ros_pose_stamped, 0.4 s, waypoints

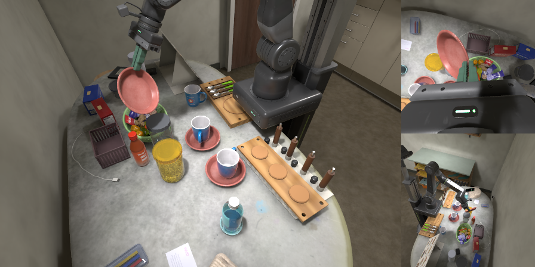R 571 -67 386, 53 7 -85, 30 -95 11, 3. Base. Camera 627 619 748, -24 -64 -73, -91 40 -5
pose: {position: {x: 0.5710, y: -0.0671, z: 0.3861}, orientation: {x: 0.947, y: 0.162, z: 0.277, w: 0.012}}
gripper: {position: 0.0032}
base: {forward: 0.0000, left: 0.0000, turn_left: 0.000}

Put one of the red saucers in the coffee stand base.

pose: {position: {x: 0.5473, y: -0.1176, z: 0.3850}, orientation: {x: 0.953, y: -0.066, z: 0.279, w: -0.103}}
gripper: {position: 0.0000}
base: {forward: -0.0001, left: 0.0001, turn_left: 0.000}
